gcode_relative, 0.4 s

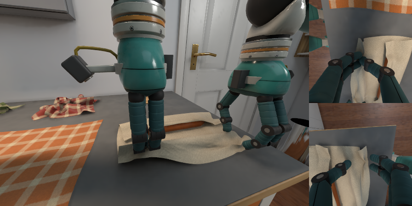R 349 -243 209, -2 -1 -100, -100 -6 2, 39, tips 0 -29 145, 12 28 146, -12 27 146. L 342 -34 230, 1 0 -100, 100 6 1, 0, tips 0 5 146, 12 -5 148, -12 -5 148. Base. Head -12 20. Camera 190 -20 352, 92 -20 -34, -21 -98 0

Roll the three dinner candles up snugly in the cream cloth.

T1 G91 G1 X-0.1 Y0.1 Z-11.4 A0.0 B0.0 C0.0 S39.6
